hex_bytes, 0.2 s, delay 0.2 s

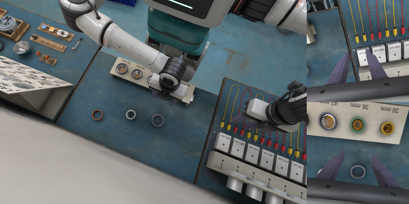R 70 634 200, 0 100 1, 91 0 -41, 72. L 352 557 83, 0 100 0, 91 0 -42, 43. Base. Camera 720, 3 96 28, 100 -4 0

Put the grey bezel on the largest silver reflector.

69083E8C98077FB802663800800800800800800AA1800800800
